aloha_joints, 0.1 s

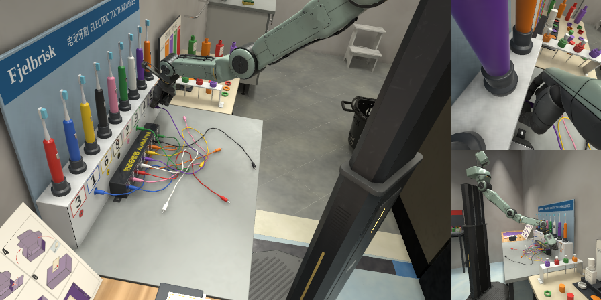R joints -14 39 37 -15 -54 82, 776 164 92, 9 44 -89, 58 -75 -31, 0, tips 22 44 128, 26 69 131, 8 54 75, -13 52 68. Torso joints 824. Base. Camera -314 815 844, 55 -58 -60, -66 -75 11
[-0.245, 0.684, 0.640, -0.254, -0.940, 1.435, 0.00, 0.022, 0.044, 0.128, 0.026, 0.069, 0.131, 0.008, 0.054, 0.075, -0.013, 0.052, 0.068, 0.824, 0.000, 0.000, 0.000]

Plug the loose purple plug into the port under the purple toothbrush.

[-0.247, 0.693, 0.625, -0.256, -0.935, 1.437, 0.00, 0.022, 0.043, 0.128, 0.025, 0.070, 0.131, 0.008, 0.054, 0.075, -0.013, 0.051, 0.068, 0.824, 0.000, 0.000, 0.000]
